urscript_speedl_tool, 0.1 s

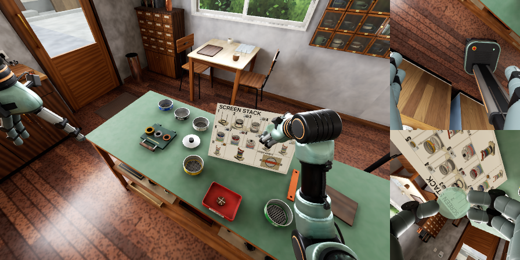R 274 431 410, 6 75 66, -63 54 -55, 31, tips 0 -27 130, 12 21 130, -12 21 130. L -369 310 274, 0 100 0, 100 0 2, 126, tips 0 75 145, 12 -74 147, -12 -74 147. Base. Camera 783, 0 72 69, 100 0 0

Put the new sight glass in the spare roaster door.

speedl(in_tool([-0.004, 0.001, 0.001, 0.00, 0.00, 0.00]), a=5) # right
rq_move(222) # right
set_thumb([0.000, 0.000, 0.000]) # right
set_index([0.000, 0.000, 0.000]) # right
set_middle([0.000, 0.000, 0.000]) # right
speedl(in_tool([0.002, -0.003, 0.001, 0.00, 0.00, 0.00]), a=5) # left
rq_move(0) # left
set_thumb([0.000, 0.000, 0.000]) # left
set_index([0.000, 0.000, 0.000]) # left
set_middle([0.000, 0.000, 0.000]) # left
set_base([0.149, 0.195, 0.19])
